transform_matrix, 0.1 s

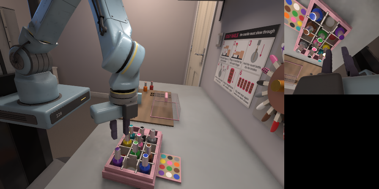R 514 -194 115, 2 0 -100, -71 -70 -2, 22. Base. Camera 604 -494 342, -14 92 -36, 98 18 6
matrix: 0.704 -0.710 0.022 0.514 -0.710 -0.704 0.001 -0.194 0.015 -0.017 -1.000 0.115; gripper: 0.022
base: 0.000 0.000 0.000

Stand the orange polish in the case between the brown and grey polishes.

matrix: 0.704 -0.710 0.021 0.512 -0.710 -0.705 -0.008 -0.143 0.020 -0.009 -1.000 0.120; gripper: 0.027
